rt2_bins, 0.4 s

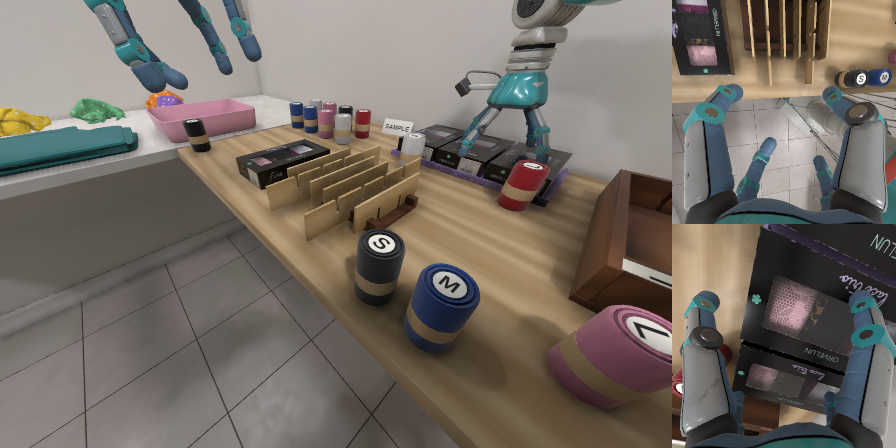R 613 -298 55, -8 -4 -100, 33 -94 1, 126, tips 0 -84 117, 84 0 116, 0 83 117, -83 0 117. L 423 151 197, 0 -26 -96, -1 -96 26, 68, tips 0 60 123, 63 0 123, 0 -22 123, -62 0 123. Base. Camera 163 3 213, 78 3 -62, 4 -100 0

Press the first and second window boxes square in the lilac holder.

0 131 131 130 128 129 128 0 128 128 128 127 128 128 128 128 128 128 128 128 128 128 128 128 128 128 117 128 128 128 128 128 128 128 128 128 128 128 128 128 128 128
